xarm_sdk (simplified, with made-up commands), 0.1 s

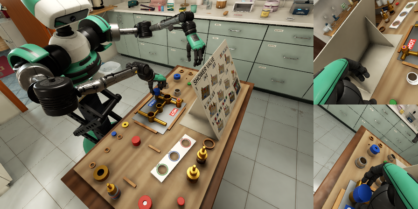R 469 66 76, 0 -1 -100, 33 94 -1, 45, tips 15 17 124, 24 77 126, 6 76 125, -10 40 65, -22 39 59. L 633 221 187, 0 -1 -100, -71 71 0, 47, tips 15 -16 125, 24 -78 125, 6 -78 125, -10 -40 66, -21 -39 60. Base. Camera 738 -545 604, -30 66 -69, 94 34 -8
right.set_servo_cartesian([468.9, 66.5, 75.7, -179.6, 0.3, 160.6])
right.set_gripper_position(395)
right.move_thumb(15.0, 16.9, 124.4)
right.move_index(23.7, 76.6, 125.7)
right.move_middle(6.1, 76.5, 125.2)
right.move_ring(-10.1, 40.5, 65.4)
right.move_little(-21.6, 39.4, 59.1)
left.set_servo_cartesian([633.1, 220.7, 186.9, -179.7, -0.2, -135.2])
left.set_gripper_position(418)
left.move_thumb(14.9, -15.8, 124.5)
left.move_index(23.7, -78.0, 125.3)
left.move_middle(6.4, -78.0, 125.3)
left.move_ring(-9.6, -40.3, 66.1)
left.move_little(-20.9, -38.8, 59.9)
base.move(0.0, 0.0, 0.0)

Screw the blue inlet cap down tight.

right.set_servo_cartesian([468.8, 66.8, 75.9, -179.6, 0.0, 180.1])
right.set_gripper_position(399)
right.move_thumb(14.3, 16.5, 124.4)
right.move_index(24.1, 76.0, 125.7)
right.move_middle(6.1, 76.9, 125.7)
right.move_ring(-10.1, 40.5, 65.9)
right.move_little(-21.3, 39.5, 59.2)
left.set_servo_cartesian([633.3, 220.6, 186.2, -179.8, -0.2, -135.2])
left.set_gripper_position(417)
left.move_thumb(14.9, -15.5, 124.4)
left.move_index(23.4, -78.4, 125.2)
left.move_middle(6.4, -78.4, 125.2)
left.move_ring(-9.7, -40.3, 65.9)
left.move_little(-21.1, -38.9, 59.4)
base.move(-0.1, -0.1, 0.0)
